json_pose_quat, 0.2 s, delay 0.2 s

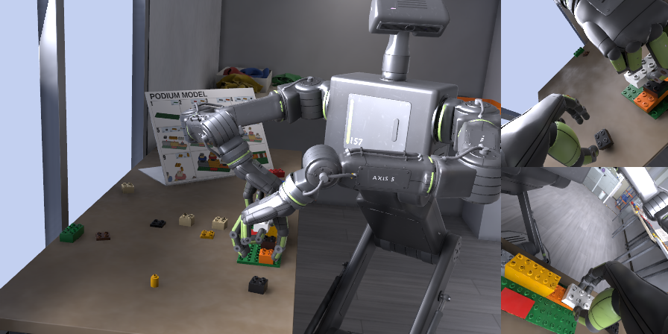R 415 -109 834, 0 0 -100, -41 91 0, 26, tips 15 27 124, 24 68 125, 6 68 125, -10 42 56, -22 42 51. L 550 -24 823, 0 -1 -100, -33 95 -1, 45, tips 15 -17 124, 24 -76 125, 6 -77 125, -10 -40 66, -21 -39 60. Base. Camera 1439 547 1293, -79 -54 -27, -58 81 6
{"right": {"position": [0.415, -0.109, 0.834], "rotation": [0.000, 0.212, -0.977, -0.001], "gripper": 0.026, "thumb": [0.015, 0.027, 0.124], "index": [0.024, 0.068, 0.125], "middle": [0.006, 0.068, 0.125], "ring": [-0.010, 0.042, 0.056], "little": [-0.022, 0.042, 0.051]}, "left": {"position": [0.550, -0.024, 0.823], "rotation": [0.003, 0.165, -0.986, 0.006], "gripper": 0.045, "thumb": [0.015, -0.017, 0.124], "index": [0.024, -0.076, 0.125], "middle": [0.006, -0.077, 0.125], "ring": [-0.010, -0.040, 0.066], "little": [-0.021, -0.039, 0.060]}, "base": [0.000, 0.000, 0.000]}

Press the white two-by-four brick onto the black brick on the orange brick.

{"right": {"position": [0.409, -0.097, 0.821], "rotation": [0.004, 0.255, -0.967, -0.004], "gripper": 0.012, "thumb": [0.017, 0.044, 0.119], "index": [0.023, 0.059, 0.123], "middle": [0.006, 0.060, 0.122], "little": [-0.021, 0.041, 0.051]}, "left": {"middle": [0.006, -0.076, 0.125], "little": [-0.021, -0.039, 0.059]}}
